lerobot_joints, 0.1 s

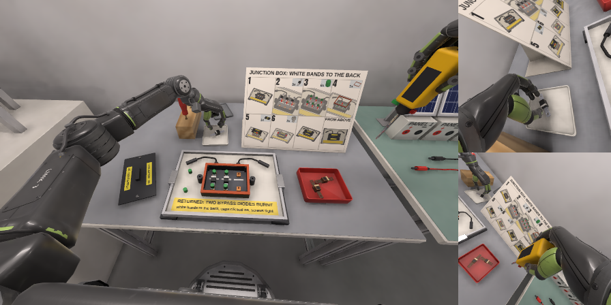R joints 120 70 -78 90 99 -93 5, 455 -379 331, 0 0 -100, 94 34 0, 36, tips 16 21 124, 21 72 126, 4 72 125, -13 67 121, -28 67 109. L joints 79 25 -76 56 97 -58 -34, 644 98 35, 2 -3 -100, -52 85 -4, 25, tips 15 -27 125, 24 -67 125, 7 -67 125, -10 -40 66, -21 -39 59. Torso joints 393. Base. Head 4 48. Camera 102 3 480, 66 4 -75, 7 -100 0
{"right_j1.pos": 119.6, "right_j2.pos": 69.6, "right_j3.pos": -77.8, "right_j4.pos": 90.4, "right_j5.pos": 99.1, "right_j6.pos": -92.7, "right_j7.pos": 5.3, "right_grip.pos": 37, "right_thumb_x.pos": 16.4, "right_thumb_y.pos": 20.8, "right_thumb_z.pos": 124.3, "right_index_x.pos": 21.3, "right_index_y.pos": 71.6, "right_index_z.pos": 125.7, "right_middle_x.pos": 4.1, "right_middle_y.pos": 71.9, "right_middle_z.pos": 125.2, "right_ring_x.pos": -12.6, "right_ring_y.pos": 67.1, "right_ring_z.pos": 121.4, "right_little_x.pos": -27.7, "right_little_y.pos": 67.3, "right_little_z.pos": 109.4, "left_j1.pos": 79.1, "left_j2.pos": 24.5, "left_j3.pos": -75.9, "left_j4.pos": 56.3, "left_j5.pos": 96.8, "left_j6.pos": -58.1, "left_j7.pos": -33.6, "left_grip.pos": 26, "left_thumb_x.pos": 14.5, "left_thumb_y.pos": -26.9, "left_thumb_z.pos": 124.6, "left_index_x.pos": 24.1, "left_index_y.pos": -67.1, "left_index_z.pos": 125.0, "left_middle_x.pos": 6.6, "left_middle_y.pos": -67.3, "left_middle_z.pos": 125.2, "left_ring_x.pos": -9.6, "left_ring_y.pos": -40.3, "left_ring_z.pos": 65.7, "left_little_x.pos": -21.1, "left_little_y.pos": -38.6, "left_little_z.pos": 59.0, "t1.pos": 393.1, "forward.pos": 0.0, "left.pos": 0.0, "turn_left.pos": 0.0, "pan.pos": 3.7, "tilt.pos": 48.3}

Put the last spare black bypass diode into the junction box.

{"right_j1.pos": 119.7, "right_j2.pos": 69.5, "right_j3.pos": -77.8, "right_j4.pos": 90.3, "right_j5.pos": 99.1, "right_j6.pos": -92.8, "right_j7.pos": 5.3, "right_grip.pos": 22, "right_thumb_x.pos": 18.0, "right_thumb_y.pos": 54.8, "right_thumb_z.pos": 113.2, "right_index_x.pos": 20.8, "right_index_y.pos": 52.0, "right_index_z.pos": 120.2, "right_middle_x.pos": 4.4, "right_middle_y.pos": 60.7, "right_middle_z.pos": 121.2, "right_ring_x.pos": -12.0, "right_ring_y.pos": 63.2, "right_ring_z.pos": 120.4, "right_little_x.pos": -27.6, "right_little_y.pos": 67.2, "right_little_z.pos": 109.4, "left_j1.pos": 78.6, "left_j2.pos": 23.9, "left_j3.pos": -75.8, "left_j4.pos": 55.5, "left_j5.pos": 96.6, "left_j6.pos": -57.6, "left_j7.pos": -34.2, "left_grip.pos": 26, "left_thumb_x.pos": 14.6, "left_thumb_y.pos": -27.1, "left_thumb_z.pos": 124.5, "left_index_x.pos": 24.1, "left_index_y.pos": -67.2, "left_index_z.pos": 125.0, "left_middle_x.pos": 6.6, "left_middle_y.pos": -66.4, "left_middle_z.pos": 125.3, "left_ring_x.pos": -9.7, "left_ring_y.pos": -40.3, "left_ring_z.pos": 64.9, "left_little_x.pos": -20.9, "left_little_y.pos": -38.9, "left_little_z.pos": 58.7, "t1.pos": 393.1, "forward.pos": 0.1, "left.pos": 0.2, "turn_left.pos": 0.0, "pan.pos": 3.9, "tilt.pos": 48.3}
